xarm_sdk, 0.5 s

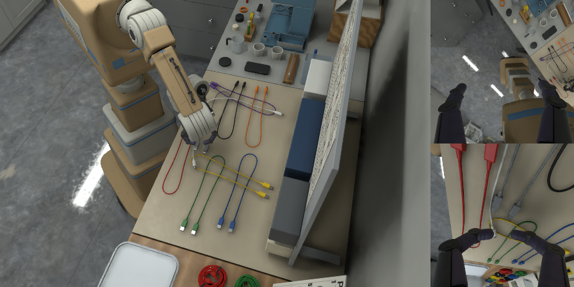R 74 -412 51, -23 -30 -93, 83 -56 -2, 26, tips 0 -22 130, 0 21 131. L 358 197 556, 0 0 -100, 0 -100 0, 126, tips 0 75 146, 0 -74 147. Base. Camera -298 -1099 1177, 31 48 -82, 82 -57 -3
right.set_servo_cartesian([74.3, -412.1, 50.7, -178.8, 22.2, 56.6])
right.set_gripper_position(178)
right.move_thumb(0.0, -21.8, 130.3)
right.move_index(0.0, 21.2, 130.9)
left.set_servo_cartesian([357.9, 196.9, 556.1, -179.9, 0.1, 0.0])
left.set_gripper_position(850)
left.move_thumb(0.0, 74.5, 146.0)
left.move_index(0.0, -74.1, 146.5)
base.move(0.0, 0.0, 0.0)

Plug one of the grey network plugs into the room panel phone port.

right.set_servo_cartesian([87.2, -420.5, 35.6, -179.9, 22.1, 50.2])
right.move_thumb(0.0, -22.6, 130.4)
right.move_index(0.0, 21.2, 131.0)
left.set_servo_cartesian([357.9, 197.3, 556.1, -180.0, 0.1, 0.0])
